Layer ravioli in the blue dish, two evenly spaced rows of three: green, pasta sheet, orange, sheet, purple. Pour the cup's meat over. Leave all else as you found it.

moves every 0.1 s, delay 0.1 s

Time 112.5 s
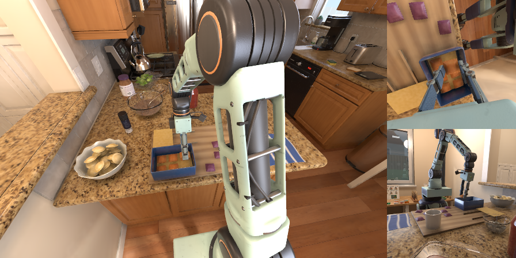C543 R490630350504597477516476404042e513512300

R501521495
R501519495
R501516496
R501511497
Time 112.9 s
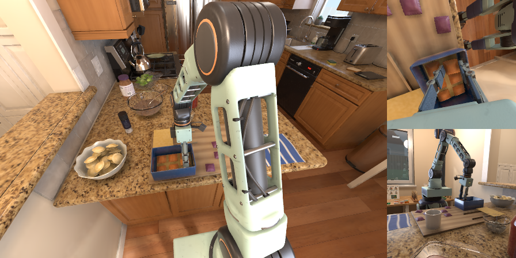C543 R490640347504597476516476404042e512515304

R500507498500500500505
hold
hold
hold
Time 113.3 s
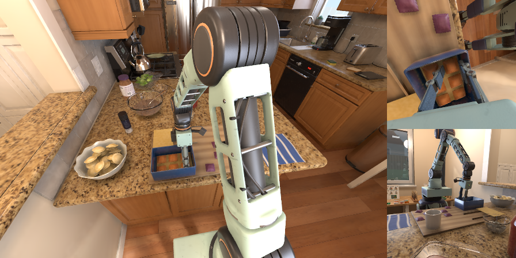C543 R490644347504597476516476404045e512515305

hold
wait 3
R500489503
R499476506
R498462510500499500500
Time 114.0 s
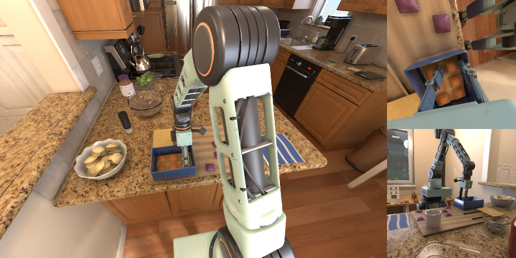C543 R490643347504597476516476404047e512515305

R495457513500497500500
R491468514501490501500
R487484513501484502500
R486495512502482503500
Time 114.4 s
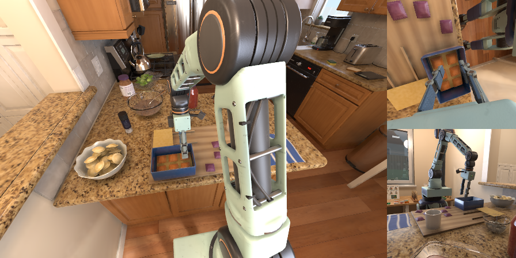C543 R488627352505597478522477405047e513512300

R486501511502482503500
R487502509502482503500
R487502509502481503540
R487502510502481503540
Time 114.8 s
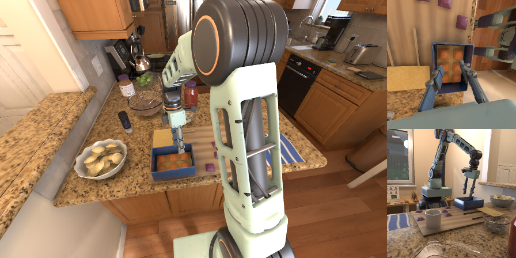C543 R482626357506598482548481414047e512514302

R487502510502482503540
R488502510502482503540
R488501509502482503540
R488502509502482503530
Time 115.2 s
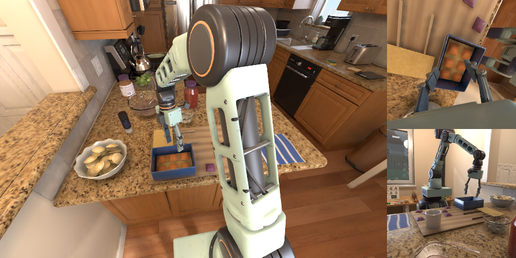C543 R477626361507599486571485431084e510515305

R487502509502481503500
R488502509502481503500
R488501509502482503500
R487501510503482503500
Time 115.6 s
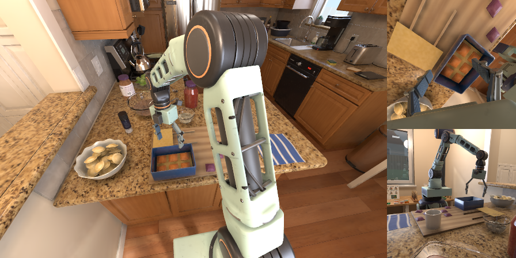C543 R471627365506599490588490453114e509517307

R487502509503482503500
R487502509502482503500
R488502510502482503500
R487502510502482503500
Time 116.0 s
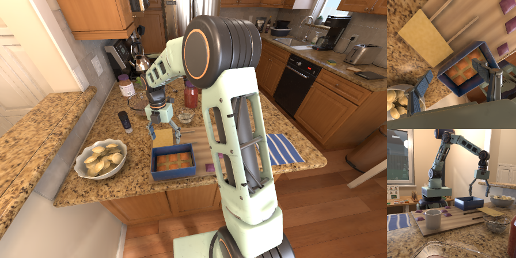C543 R466628369504600495598495479114e509519310

R487502510502482503500
R487504509502483503500
R488509509502484502500
R492520506501489502500
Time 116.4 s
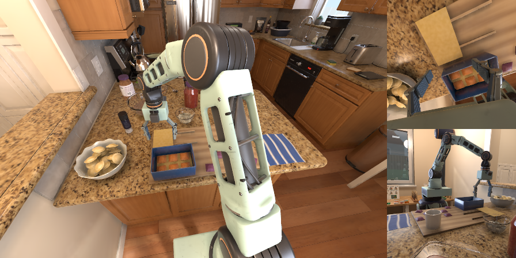C543 R460629373501600499600499506114e508521313

R495530502501495501500
R499530501
R499524500
R500517500500500500500e501507508
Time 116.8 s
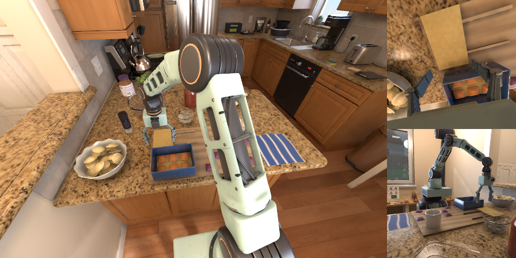C543 R458639375500600500599500517114e506525317

R501511500
R501505500
hold
hold
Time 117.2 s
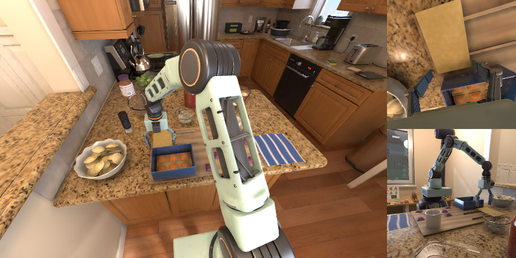C543 R458645375500600500599500517114e506528320

R500500500
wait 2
R500501500
R501503500
R502505500
R502506499
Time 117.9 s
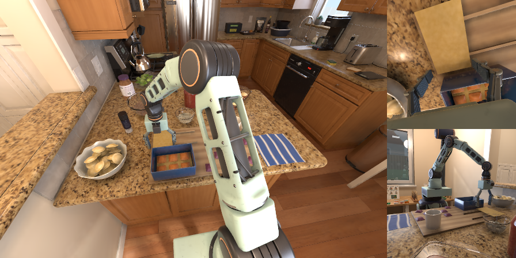C543 R458646375500600500599500517114e506528320

R502505499500501500500
R501505500
R501505500
R501506500
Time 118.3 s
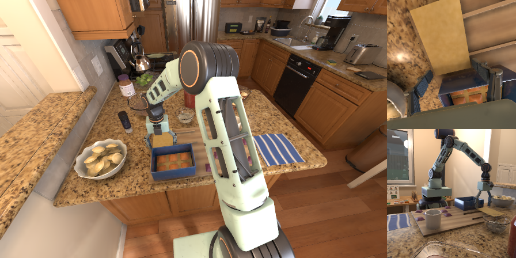C543 R459648375500600500599500516114e506529321

R501506500
R500506500
R500506499
R500505499
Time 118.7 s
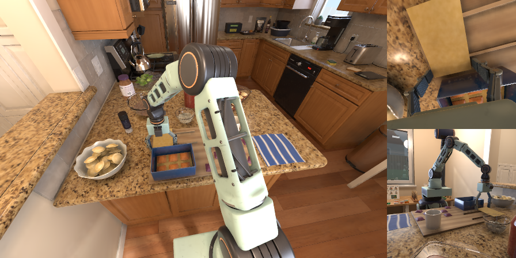C543 R459651375500600500599500516114e505530322

R500504500
R500503500
hold
hold
